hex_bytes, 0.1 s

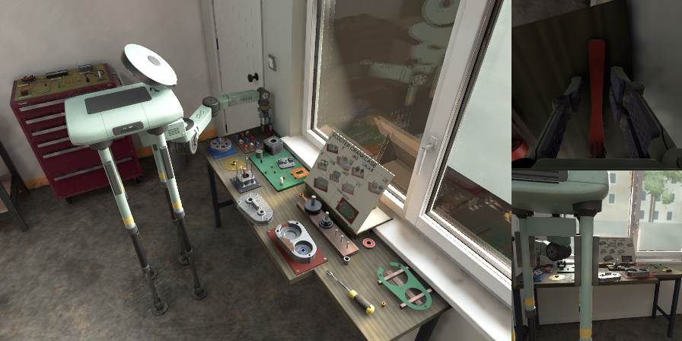R 18 1194 2058, 7 100 1, 97 -7 22, 34. Base. Camera 1209, -3 60 80, 100 4 0

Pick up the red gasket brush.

8007FE805800800800B81800800800
